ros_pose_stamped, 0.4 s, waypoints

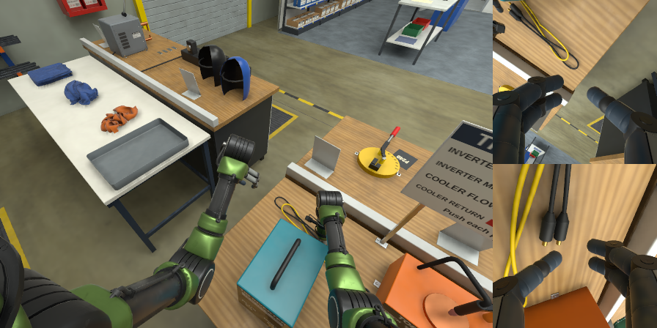R 570 -258 94, 23 -40 -89, 86 -34 38, 28, tips 0 -23 145, 12 22 146, -12 23 147. L 620 93 309, 22 -37 -90, 16 93 -34, 27, tips 0 23 146, 12 -21 146, -12 -22 147. Base. Camera 113 13 978, 66 11 -74, 17 -99 0
right_pose: {position: {x: 0.5699, y: -0.2580, z: 0.0939}, orientation: {x: 0.820, y: 0.521, z: -0.011, w: 0.237}}
right_gripper: {position: 0.0284}
right_thumb: {thumb_x: 0.0000, thumb_y: -0.0233, thumb_z: 0.1454}
right_index: {index_x: 0.0115, index_y: 0.0220, index_z: 0.1462}
right_middle: {middle_x: -0.0115, middle_y: 0.0225, middle_z: 0.1467}
left_pose: {position: {x: 0.6200, y: 0.0929, z: 0.3087}, orientation: {x: 0.059, y: 0.973, z: -0.184, w: 0.125}}
left_gripper: {position: 0.0267}
left_thumb: {thumb_x: 0.0000, thumb_y: 0.0226, thumb_z: 0.1458}
left_index: {index_x: 0.0115, index_y: -0.0209, index_z: 0.1462}
left_middle: {middle_x: -0.0115, middle_y: -0.0216, middle_z: 0.1467}
base: {forward: 0.0000, left: 0.0000, turn_left: 0.000}

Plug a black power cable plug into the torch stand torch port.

right_pose: {position: {x: 0.5660, y: -0.2502, z: 0.0845}, orientation: {x: 0.896, y: 0.388, z: -0.078, w: 0.203}}
right_gripper: {position: 0.0283}
right_thumb: {thumb_x: 0.0000, thumb_y: -0.0229, thumb_z: 0.1456}
right_index: {index_x: 0.0115, index_y: 0.0220, index_z: 0.1461}
right_middle: {middle_x: -0.0115, middle_y: 0.0224, middle_z: 0.1459}
left_pose: {position: {x: 0.6212, y: 0.0964, z: 0.3119}, orientation: {x: 0.060, y: 0.973, z: -0.183, w: 0.131}}
left_gripper: {position: 0.0263}
left_thumb: {thumb_x: 0.0000, thumb_y: 0.0225, thumb_z: 0.1458}
left_index: {index_x: 0.0115, index_y: -0.0210, index_z: 0.1461}
left_middle: {middle_x: -0.0115, middle_y: -0.0212, middle_z: 0.1460}
base: {forward: 0.0001, left: 0.0001, turn_left: 0.000}
